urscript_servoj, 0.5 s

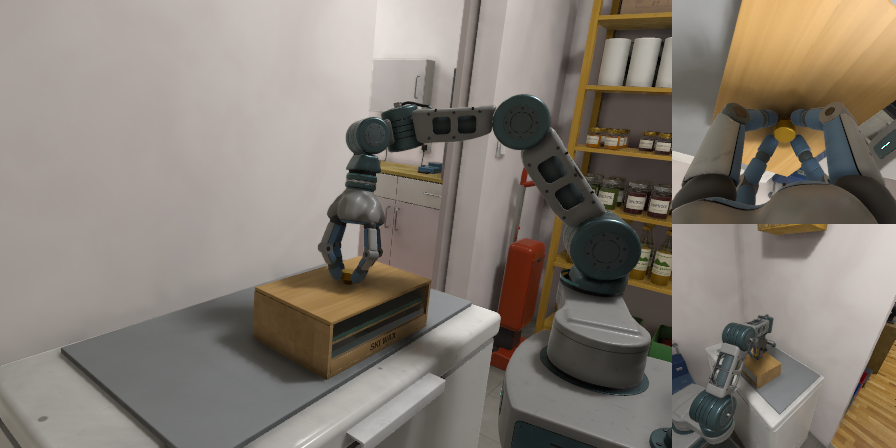R joints 81 -94 32 76 -36 68 -107, 494 34 137, -4 22 -97, -89 43 13, 32, tips 0 -25 157, 26 0 157, 0 26 157, -25 0 156. Torso joints 573. Base. Camera 76 836 465, 48 -84 -25, -86 -50 6
servoj([1.4107, -1.6369, 0.5503, 1.3253, -0.6276, 1.1833, -1.8600])
rq_move(204)
set_thumb([0.000, -0.025, 0.157])
set_index([0.026, 0.000, 0.157])
set_middle([0.000, 0.026, 0.157])
set_ring([-0.025, 0.000, 0.156])
set_torso([0.573])
set_base([0.000, 0.000, 0.0000])

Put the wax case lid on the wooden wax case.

servoj([1.4816, -1.7655, 0.4020, 1.3286, -0.5263, 1.2590, -1.8864])
rq_move(125)
set_thumb([0.000, -0.051, 0.157])
set_index([0.051, 0.000, 0.157])
set_middle([0.000, 0.051, 0.157])
set_ring([-0.051, 0.000, 0.157])
